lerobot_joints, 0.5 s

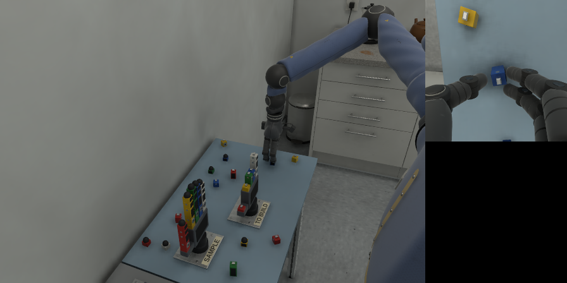R joints 115 58 -128 119 -70 3 48, 639 -400 45, 1 -1 -100, -16 99 -1, 26, tips 0 -25 176, 15 24 178, -15 23 178. Torso joints 630. Base. Camera 176 768 941, 45 -70 -55, -85 -52 -4
{"j1.pos": 115.3, "j2.pos": 58.3, "j3.pos": -127.9, "j4.pos": 118.8, "j5.pos": -70.1, "j6.pos": 3.0, "j7.pos": 47.6, "grip.pos": 17, "thumb_x.pos": 0.0, "thumb_y.pos": -24.9, "thumb_z.pos": 176.3, "index_x.pos": 15.2, "index_y.pos": 24.4, "index_z.pos": 177.8, "middle_x.pos": -15.2, "middle_y.pos": 22.8, "middle_z.pos": 178.1, "t1.pos": 629.8, "forward.pos": 0.0, "left.pos": 0.0, "turn_left.pos": 0.0}

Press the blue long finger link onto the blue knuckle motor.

{"j1.pos": 115.0, "j2.pos": 58.3, "j3.pos": -128.0, "j4.pos": 118.8, "j5.pos": -69.7, "j6.pos": 2.7, "j7.pos": 47.6, "grip.pos": 8, "thumb_x.pos": 0.0, "thumb_y.pos": -18.6, "thumb_z.pos": 176.3, "index_x.pos": 15.2, "index_y.pos": 18.3, "index_z.pos": 177.8, "middle_x.pos": -15.2, "middle_y.pos": 13.7, "middle_z.pos": 178.1, "t1.pos": 629.9, "forward.pos": 0.0, "left.pos": -0.1, "turn_left.pos": 0.0}
